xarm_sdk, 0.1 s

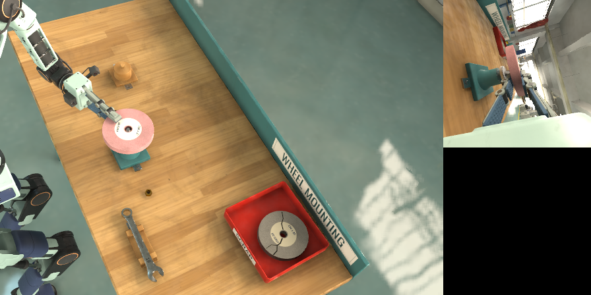R 423 -70 122, 31 -95 1, -1 1 100, 20. Camera 108 -882 1324, 38 40 -83, 84 -53 13
arm.set_servo_cartesian([422.5, -70.4, 122.0, 89.2, -0.2, 17.9])
arm.set_gripper_position(121)

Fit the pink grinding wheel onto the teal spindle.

arm.set_servo_cartesian([422.6, -70.4, 110.0, 88.6, -0.3, 17.8])
arm.set_gripper_position(0)
